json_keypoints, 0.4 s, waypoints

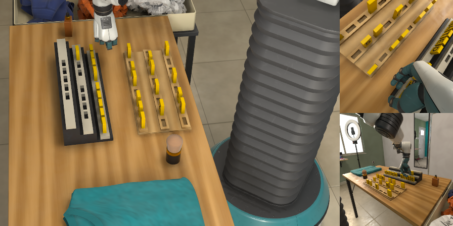R 239 -610 104, -44 -37 -82, 56 59 -57, 21, tips 15 29 124, 24 65 126, 6 65 125, -10 40 66, -22 40 59. Base. Camera 1541 267 1322, -64 -30 -71, -48 87 6
{"arm": {"points": [291.6, -564.7, 201.9, 227.8, -621.8, 115.4, 250.8, -597.6, 92.1], "thumb": [14.5, 29.1, 124.0], "index": [23.6, 64.7, 125.5], "middle": [6.3, 64.8, 125.0], "ring": [-9.9, 40.5, 65.7], "little": [-21.6, 39.5, 59.4]}, "base": [0.0, 0.0, 0.000]}

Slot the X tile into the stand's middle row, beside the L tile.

{"arm": {"points": [274.9, -513.0, 210.8, 270.0, -560.0, 98.7, 267.5, -520.3, 89.5], "thumb": [14.6, 28.9, 124.0], "middle": [6.3, 64.3, 125.0], "ring": [-9.9, 40.4, 65.3], "little": [-21.4, 39.6, 59.5]}, "base": [0.0, 0.1, 0.000]}
